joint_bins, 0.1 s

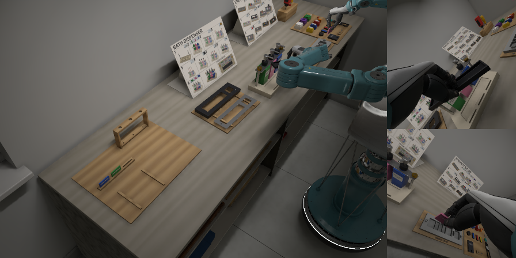R joints 111 38 -97 89 -106 62 -134, 621 -172 263, 3 1 -100, 98 20 3, 0, tips 15 38 125, 25 53 126, 6 55 125. L joints 97 49 -98 126 27 -73 87, 536 160 194, 32 -2 -95, -94 5 -32, 0, tips 14 -39 124, 25 -52 126, 6 -55 125. Torso joints 292. Base. Camera -433 1290 1139, 61 -35 -72, -49 -87 1

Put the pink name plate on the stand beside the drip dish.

127 128 128 128 128 128 128 0 128 128 128 128 128 128 128 128 128 124 115 125 114 129 121 139 0 128 128 128 128 128 128 128 128 128 129 128 128 128
